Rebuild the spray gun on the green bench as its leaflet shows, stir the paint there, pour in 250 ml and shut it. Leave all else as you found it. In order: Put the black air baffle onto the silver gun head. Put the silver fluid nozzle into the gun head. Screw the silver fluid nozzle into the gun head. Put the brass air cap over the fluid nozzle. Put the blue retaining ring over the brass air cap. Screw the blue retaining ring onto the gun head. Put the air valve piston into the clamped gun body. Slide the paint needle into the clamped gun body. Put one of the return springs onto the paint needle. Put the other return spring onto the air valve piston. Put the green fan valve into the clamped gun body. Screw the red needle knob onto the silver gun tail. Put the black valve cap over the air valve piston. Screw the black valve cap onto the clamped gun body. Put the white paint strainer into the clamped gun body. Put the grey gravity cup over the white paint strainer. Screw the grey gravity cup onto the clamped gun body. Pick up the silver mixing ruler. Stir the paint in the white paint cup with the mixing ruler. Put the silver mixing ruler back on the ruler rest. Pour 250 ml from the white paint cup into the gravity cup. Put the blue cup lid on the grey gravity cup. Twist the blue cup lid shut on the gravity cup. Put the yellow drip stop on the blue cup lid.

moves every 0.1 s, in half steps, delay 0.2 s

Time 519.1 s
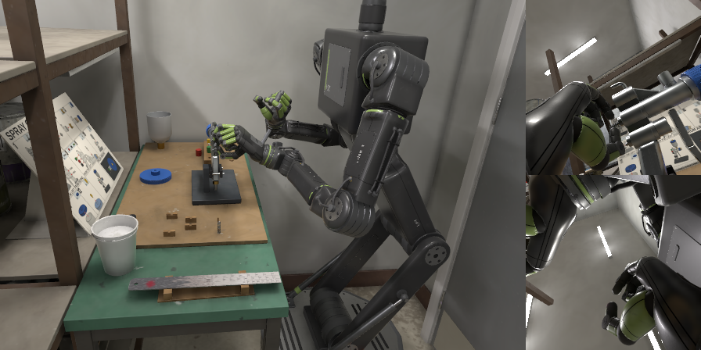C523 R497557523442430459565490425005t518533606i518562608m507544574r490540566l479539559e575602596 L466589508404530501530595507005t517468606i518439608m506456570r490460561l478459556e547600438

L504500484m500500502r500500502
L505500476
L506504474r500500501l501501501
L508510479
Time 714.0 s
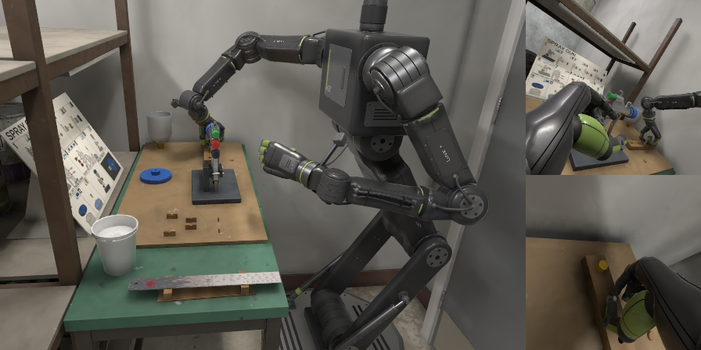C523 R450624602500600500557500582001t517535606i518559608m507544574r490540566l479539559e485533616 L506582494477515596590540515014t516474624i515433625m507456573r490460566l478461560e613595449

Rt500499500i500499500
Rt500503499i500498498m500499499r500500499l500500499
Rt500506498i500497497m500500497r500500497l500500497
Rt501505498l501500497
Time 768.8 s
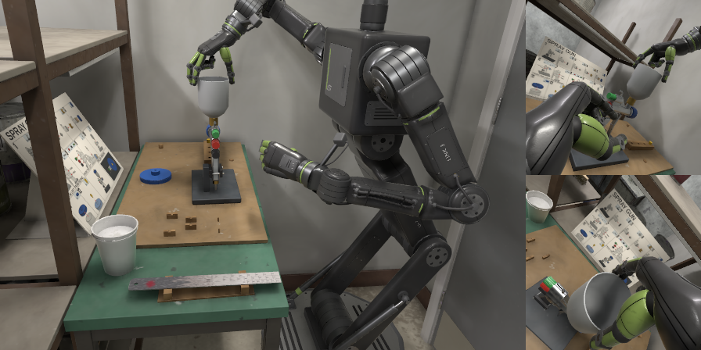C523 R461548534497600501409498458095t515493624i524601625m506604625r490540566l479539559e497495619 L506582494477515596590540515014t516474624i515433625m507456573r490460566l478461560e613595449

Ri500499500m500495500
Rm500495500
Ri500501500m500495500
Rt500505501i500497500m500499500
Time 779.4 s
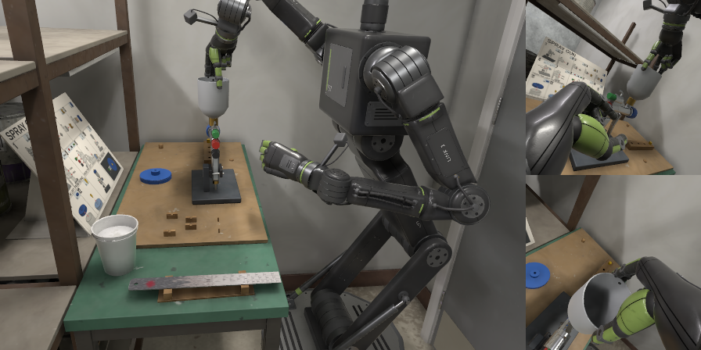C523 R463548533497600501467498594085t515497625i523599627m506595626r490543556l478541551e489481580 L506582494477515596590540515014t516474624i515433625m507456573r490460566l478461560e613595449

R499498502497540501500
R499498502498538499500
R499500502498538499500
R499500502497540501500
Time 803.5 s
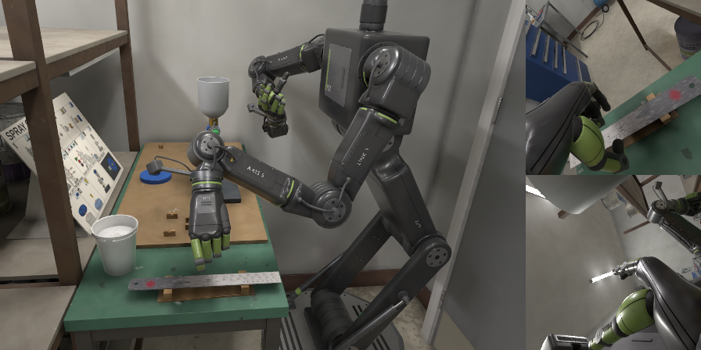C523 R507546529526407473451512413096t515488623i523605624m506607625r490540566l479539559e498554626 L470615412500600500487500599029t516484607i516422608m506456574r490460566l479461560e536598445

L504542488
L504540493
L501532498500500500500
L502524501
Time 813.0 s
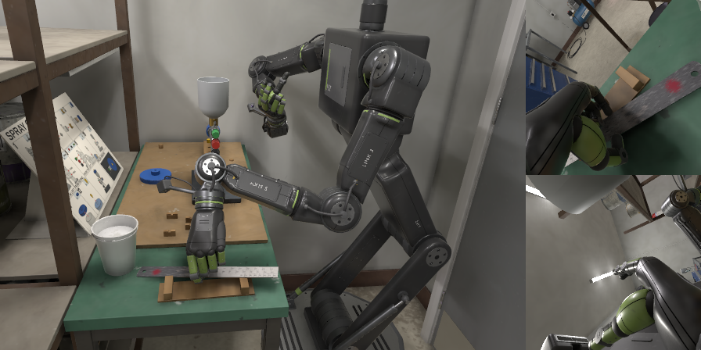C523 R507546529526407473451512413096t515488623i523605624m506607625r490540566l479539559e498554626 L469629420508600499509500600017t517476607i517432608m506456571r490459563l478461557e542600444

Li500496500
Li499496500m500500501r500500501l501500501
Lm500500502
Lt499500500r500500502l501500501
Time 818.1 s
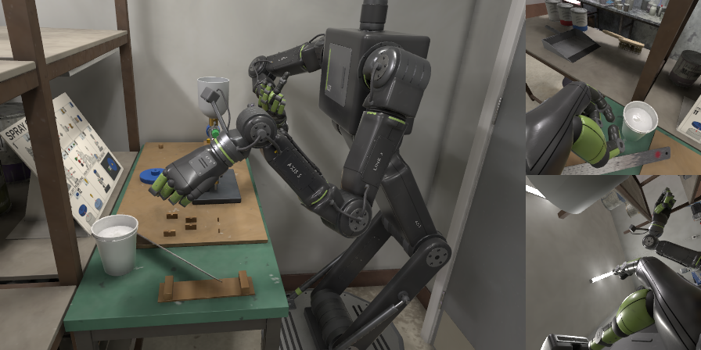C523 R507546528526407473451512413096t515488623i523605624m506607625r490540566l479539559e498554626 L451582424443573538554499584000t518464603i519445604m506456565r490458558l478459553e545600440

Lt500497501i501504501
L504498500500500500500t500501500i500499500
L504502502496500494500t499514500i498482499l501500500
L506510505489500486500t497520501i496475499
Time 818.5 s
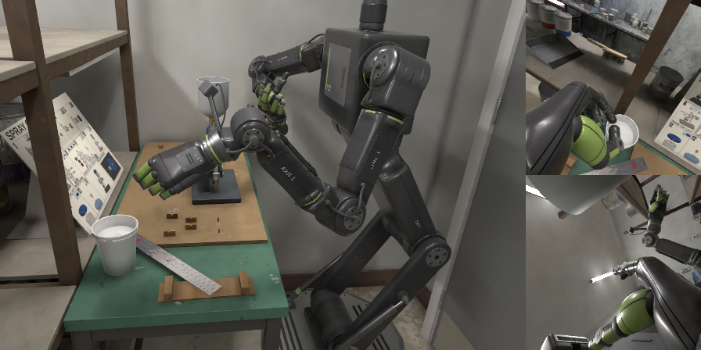C523 R507546529526407473451512413096t515488623i523605624m506607625r490540566l479539559e498554626 L444575424437561548561501580000t518464606i519447608m506457574r490460566l478461560e543599440

L511524510482500478500t498516501
L515538514477502471500t498508500
L518546518472502466500t500503500i500498500
L520552519471502463500
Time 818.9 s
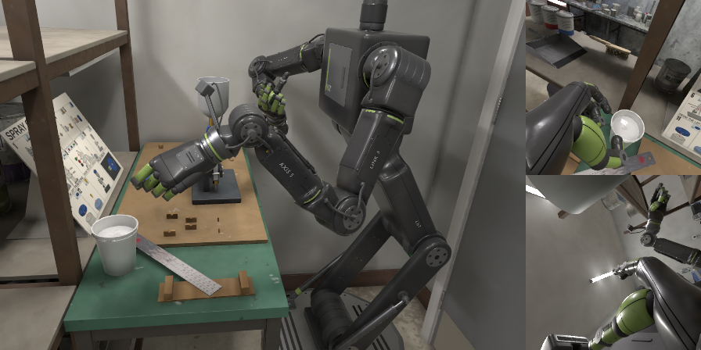C523 R507546529526407473451512413096t515488623i523605624m506607625r490540566l479539559e498554626 L446579425443570543561501580025t516481607i516425607m506457574r490460566l479461560e542599438

L522556520471502463500
L519558520473502464500
L517562520471500463500
L513568518471500463500
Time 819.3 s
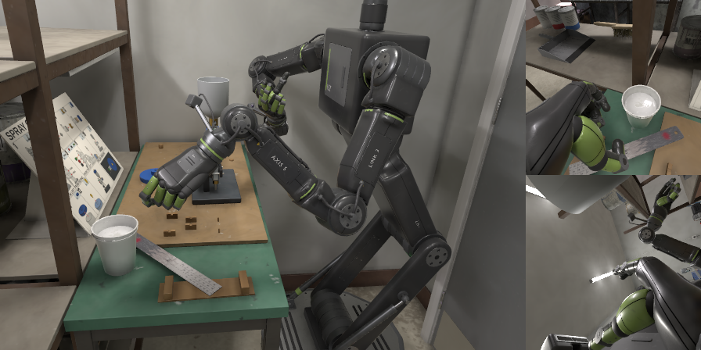C523 R507546529526407473451512413096t515488623i523605624m506607625r490540566l479539559e498554626 L450591429464590527562501579029t516484607i516423607m506457574r490460566l479461560e542598436

L505572516475502465500
L496574512478502471500
L488566505487500482500
L486554502
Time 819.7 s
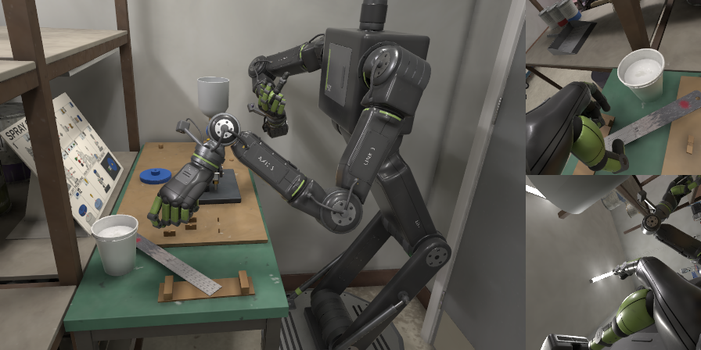C523 R507546529526407473451512413096t515488623i523605624m506607625r490540566l479539559e498554626 L453607432490599507562501579029t516484607i516423607m506457574r490460566l479461560e540597437

L489532499
hold
hold
L496508498
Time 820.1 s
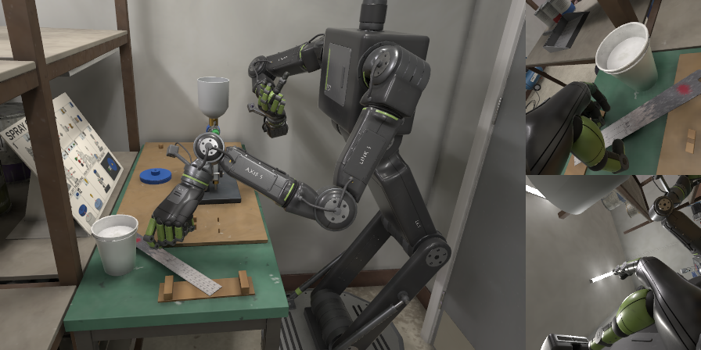C523 R507546529526407473451512413096t515488623i523605624m506607625r490540566l479539559e498554626 L451619432498600501562500579029t516484607i516423607m506457574r490460566l479461560e538597439

L490520497
L487528498
L489532499
L495532502501502503500
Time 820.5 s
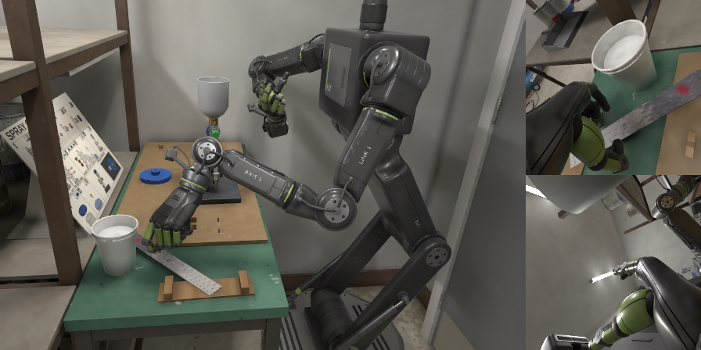C523 R507546529526407473451512413096t515488623i523605624m506607625r490540566l479539559e498554626 L449621431498600501562500579029t516484607i516423607m506457574r490460566l479461560e538597440

L499528502
L503522499
L503518499
hold
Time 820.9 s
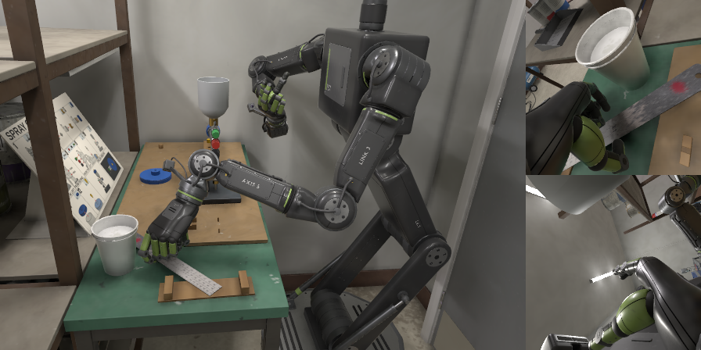C523 R507546529526407473451512413096t515488623i523605624m506607625r490540566l479539559e498554626 L447628432497600502563500578029t516484607i516423607m506457574r490460566l479461560e539598441

hold
hold
Lt501494499i500505500
hold
Li501505500
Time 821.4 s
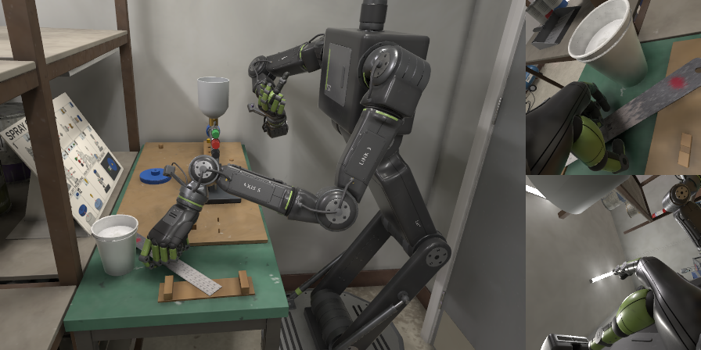C523 R507546529526407473451512413096t515488623i523605624m506607625r490540566l479539559e498554626 L447630432497600502563500578029t516484607i516423607m506457574r490460566l479461560e540598441

Lt500498500i500505500
Lt500499500i500505500
Lt500501500i501505500
Li500501500
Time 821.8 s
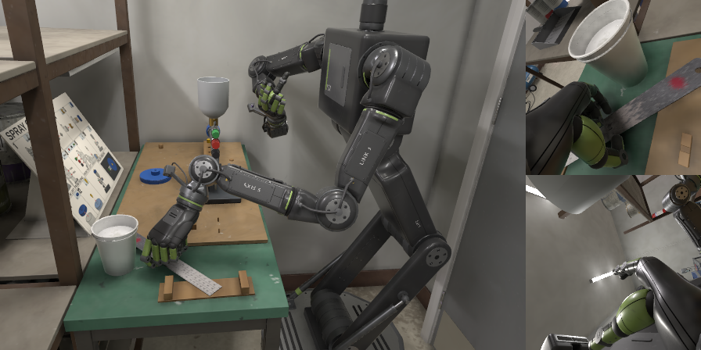C523 R507546529526407473451512413096t515488623i523605624m506607625r490540566l479539559e498554626 L447630432497600502563501578020t517478606i517429607m506457574r490460566l479461560e540598441

Lt500497499i500503499m500500499r500500499l500500499
Lm500500497r500500497l500500498
Lt500496499i500504499l500500497
Lm500500497r500500497
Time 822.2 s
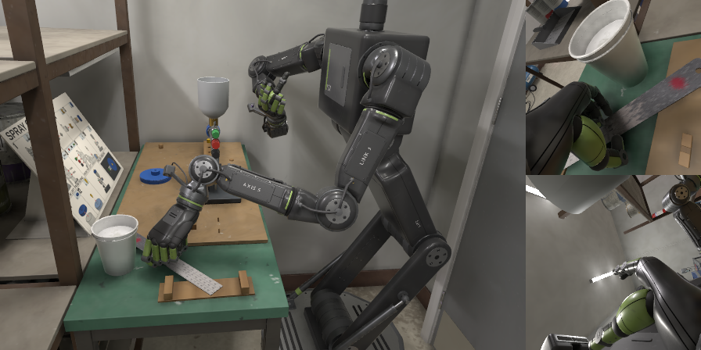C523 R507546529526407473451512413096t515488623i523605624m506607625r490540566l479539559e498554626 L447630431497600502563501578018t517478606i517432608m506457574r490460566l479461559e540598441

Li501505498r500499498l500499498
Lm500500498
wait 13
L502496501
L502492501
L500486500
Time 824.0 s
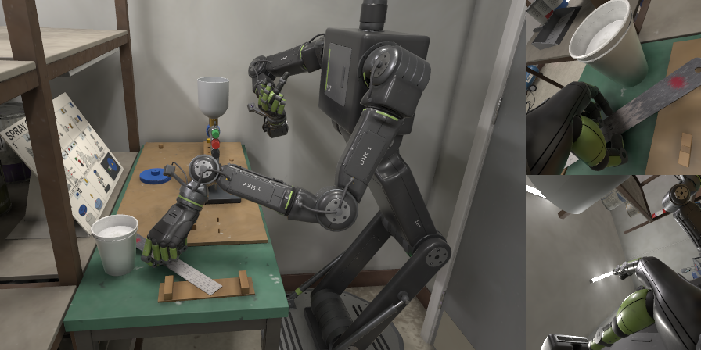C523 R507546529526407473451512413096t515488623i523605624m506607625r490540566l479539559e498554626 L447630431497600502563501578017t517477607i517431608m506457569r490459562l478460556e540598441

L501480498
L503476499e494494490
L504476500
L504474500
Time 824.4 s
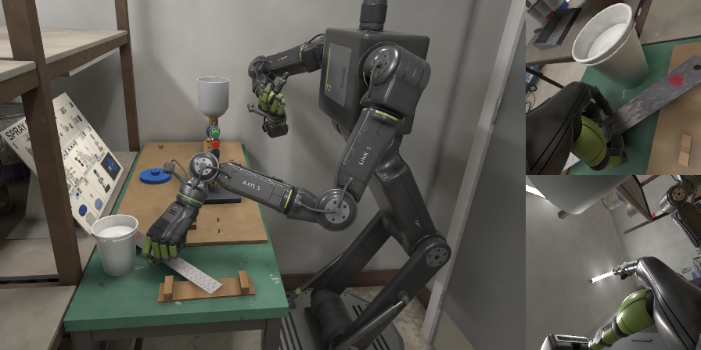C523 R507546529526407473451512413096t515488623i523605624m506607625r490540566l479539559e498554626 L447628432497600502563501578017t517476607i517431608m506457569r490459562l478460556e539598441

L504474500
L504480500
L504484500
hold
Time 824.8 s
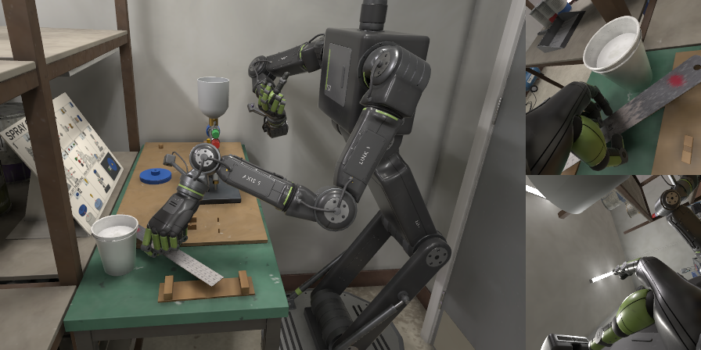C523 R507546529526407473451512413096t515488623i523605624m506607625r490540566l479539559e498554626 L448624432497600502563501578017t517476607i517431608m506457569r490459562l478460556e538597440

hold
hold
L504476500
L508454502
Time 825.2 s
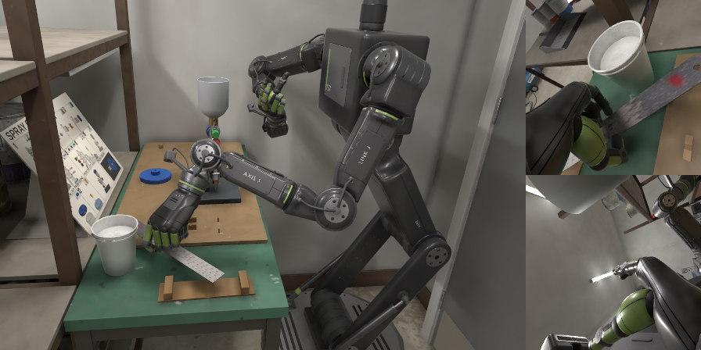C523 R507546529526407473451512413096t515488623i523605624m506607625r490540566l479539559e498554626 L448622432497600502563501578017t517476607i517431608m506457569r490459562l478460556e538597439

L510434503
L510426503501500503500
L509434500508500515500
L507450499514500529500
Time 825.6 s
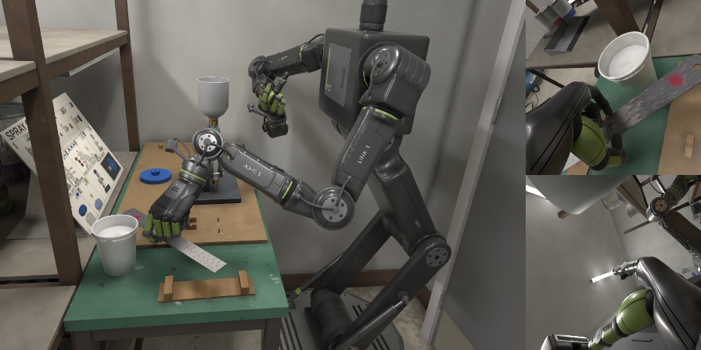C523 R507546529526407473451512413096t515488623i523605624m506607625r490540566l479539559e498554626 L450613432497600502562501578017t517476607i517431608m506457569r490459562l478460556e536596439

L503460499518502536500
L498462499520502537500
L494462499520502537500e533512496
L491462500523502536500
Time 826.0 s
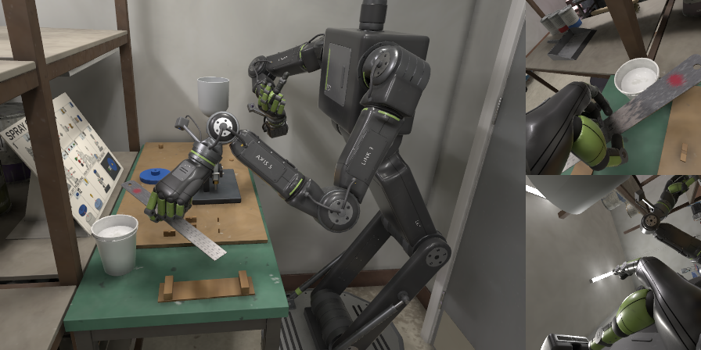C523 R507546529526407473451512413096t515488623i523605624m506607625r490540566l479539559e498554626 L450603433482598509562504578017t517476607i517431608m506457569r490459562l478460556e540598438

L490460497523502536500
L487458498523504534500
L486456497524504532500
L482454496526506533500
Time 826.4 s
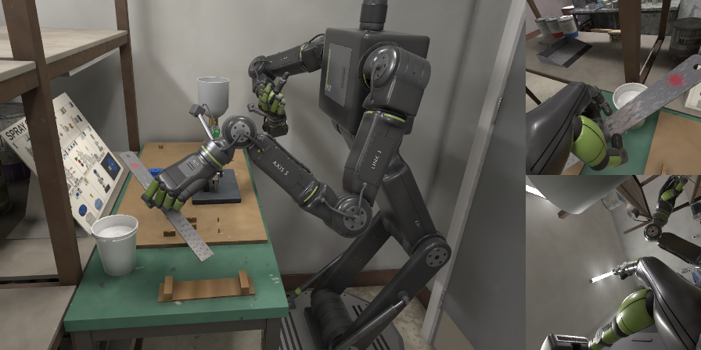C523 R507546529526407473451512413096t515488623i523605624m506607625r490540566l479539559e498554626 L447593433455585526562509578017t517476607i517431608m506457569r490459562l478460556e546600438

L480452495526506533500
L478450496527506531500
L474448494530508530500
L470444494530510530500
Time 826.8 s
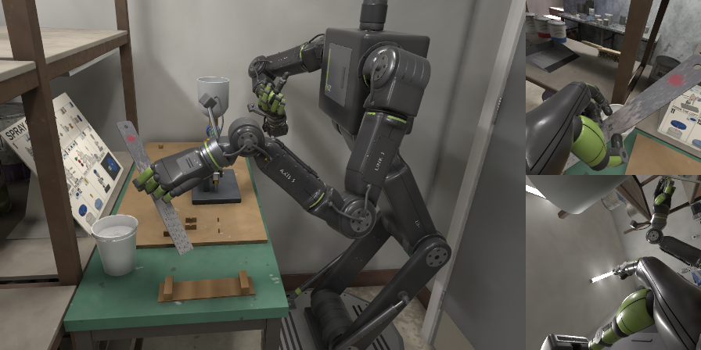C523 R507546529526407473451512413096t515488623i523605624m506607625r490540566l479539559e498554626 L443584433440569541563510577017t517476607i517431608m506457569r490459562l478460556e548601440

L464440491529510528500
L461440489530512526500
L457440488530512526500
L455442487530512526500
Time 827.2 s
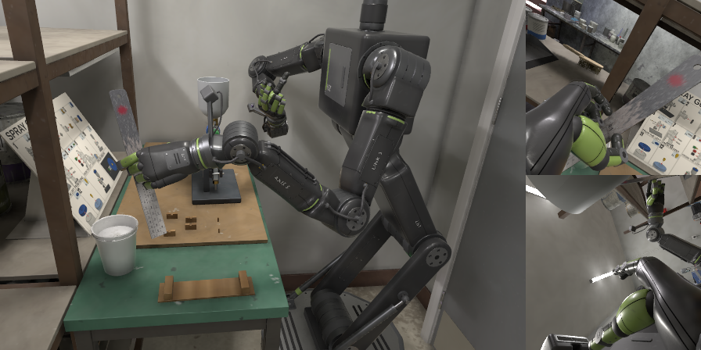C523 R507546529526407473451512413096t515488623i523605624m506607625r490540566l479539559e498554626 L435570432431541559567507574017t517476607i517431608m506457569r490459562l478460556e544600440

L455456487529514523500
L460474487524512519500
L474498489518508513500
L488516496512506508500
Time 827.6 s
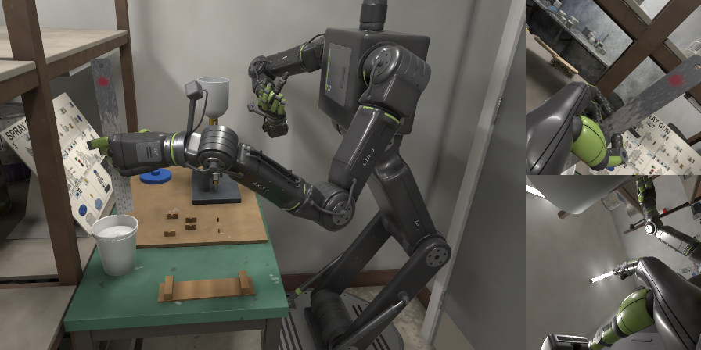C523 R507546529526407473451512413096t515488623i523605624m506607625r490540566l479539559e498554626 L425558430433514573574504568017t517476607i517431608m506457569r490459562l478460556e535595438

L498516499
hold
hold
hold
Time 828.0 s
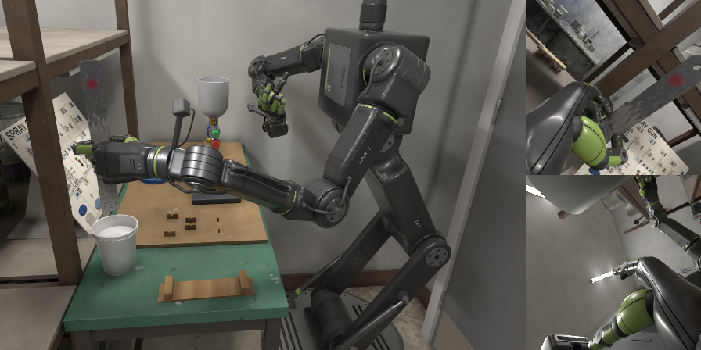C523 R507546529526407473451512413096t515488623i523605624m506607625r490540566l479539559e498554626 L421559428436503577577503564017t517476607i517431608m506457569r490459562l478460556e533594438

hold
hold
hold
L503498504
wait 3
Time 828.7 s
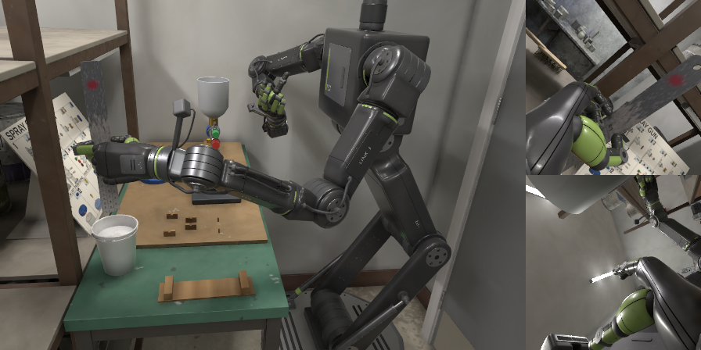C523 R507546529526407473451512413096t515488623i523605624m506607625r490540566l479539559e498554626 L421560429436503576577503564017t517476607i517431608m506457569r490459562l478460556e533594438

L506508496499500502500
L512522493
L510536494
L505544498
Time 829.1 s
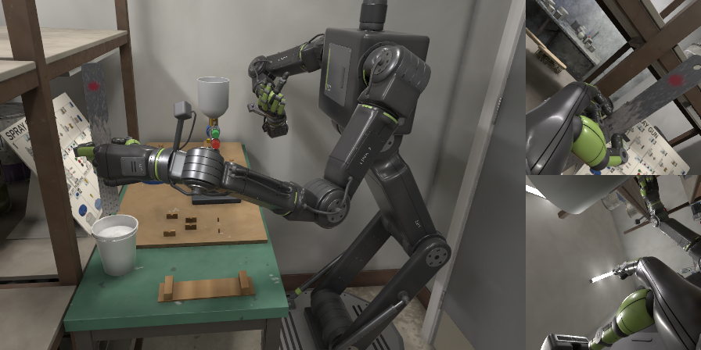C523 R507546529526407473451512413096t515488623i523605624m506607625r490540566l479539559e498554626 L422561428436503576577504564017t517476607i517431608m506457569r490459562l478460556e533594438

L502554501
L502560501
L502560501
L504558502e513506500
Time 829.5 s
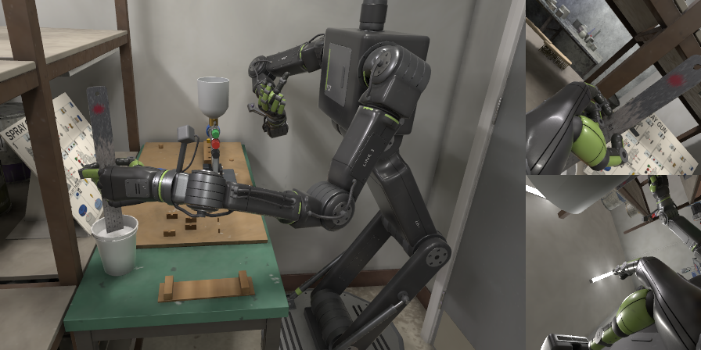C523 R507546529526407473451512413096t515488623i523605624m506607625r490540566l479539559e498554626 L423572428436503576577504564017t517476607i517431608m506457569r490459562l478460556e536596440

L504552502e516504490
L502544501e509502495
L500532509e502504505
L496518516e497502510
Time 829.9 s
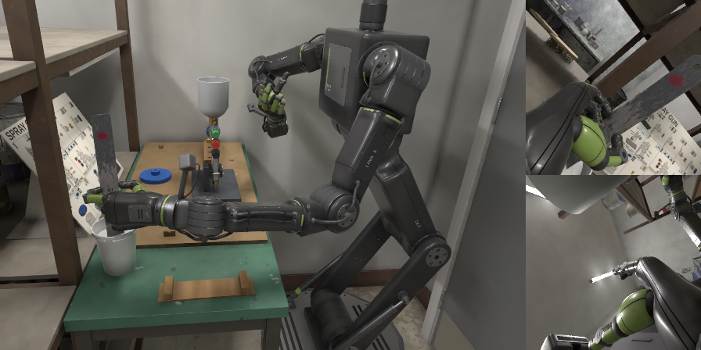C523 R507546529526407473451512413096t515488623i523605624m506607625r490540566l479539559e498554626 L423584428436503576577503564017t517476607i517431608m506457569r490459562l478460556e539598440

L488508521497500501500e495498502
L480502517e490492493
L486500502500500500500e488490488
L496500485
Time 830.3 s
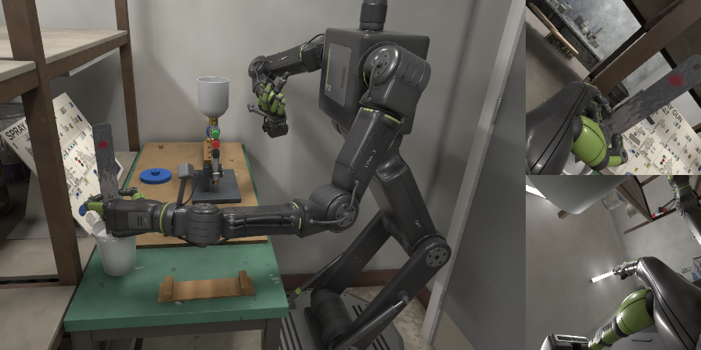C523 R507546529526407473451512413096t515488623i523605624m506607625r490540566l479539559e498554626 L420589431436504576576504564017t517476607i517431608m506457569r490459562l478460556e539598441

L506496474
L515496470
L523496471
L529498478
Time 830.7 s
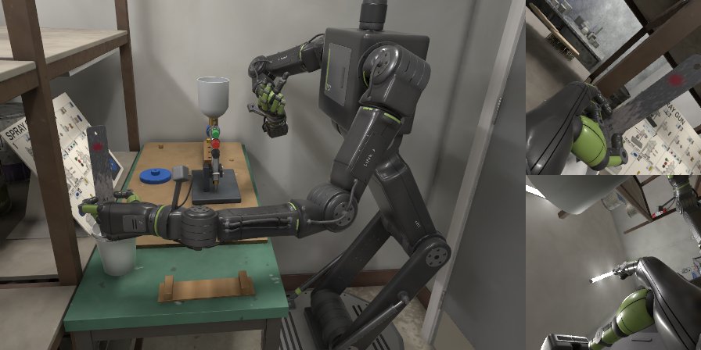C523 R507546529526407473451512413096t515488623i523605624m506607625r490540566l479539559e498554626 L420589427436503576576504564017t517476607i517431608m506457569r490459562l478460556e538596439

L529496487
L524498496
L515498510
L508498520
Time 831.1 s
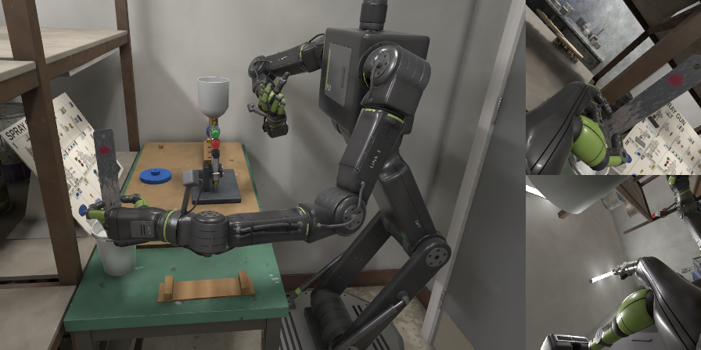C523 R507546528526407473451512413096t515488623i523605624m506607625r490540566l479539559e498554626 L425589423436504576576504564017t517476607i517431608m506457569r490459562l478460556e542597436

L497498528
L488498530
L480498528
L477496524
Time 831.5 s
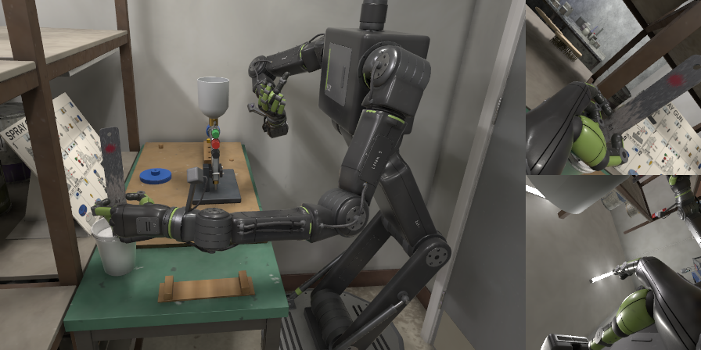C523 R507546529526407473451512413096t515488623i523605624m506607625r490540566l479539559e498554626 L425589428436504576577504564017t517476607i517431608m506457569r490459562l478460556e544599438

L477496515
L480498504
L487496491
L495496482
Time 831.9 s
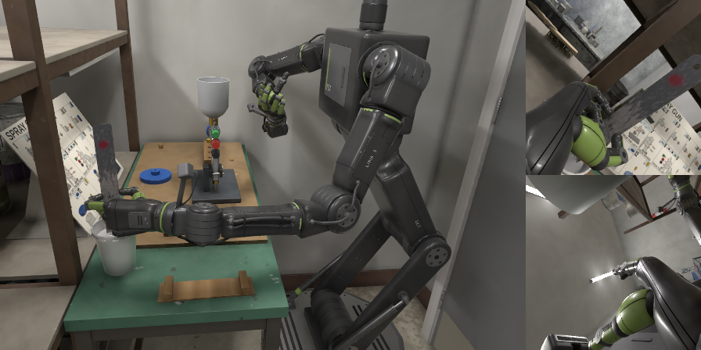C523 R507546529526407473451512413096t515488623i523605624m506607625r490540566l479539559e498554626 L420589432436503576577504564017t517476607i517431608m506457569r490459562l478460556e540598440

L507496472
L517498470
L525498472
L529498478
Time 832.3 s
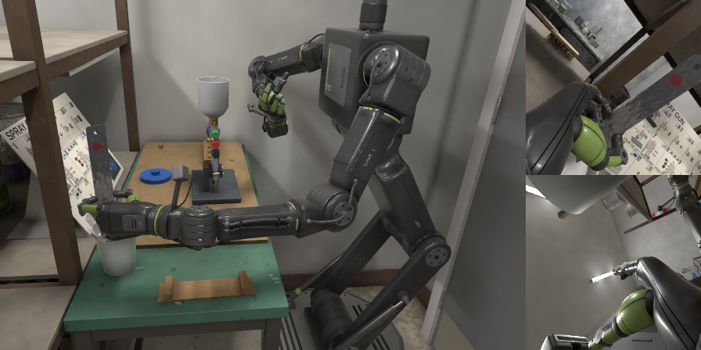C523 R507546529526407473451512413096t515488623i523605624m506607625r490540566l479539559e498554626 L419589428436504576577504564017t517476607i517431608m506457569r490459562l478460556e537596439

L527496486
L524498496
L517498511
L508498520
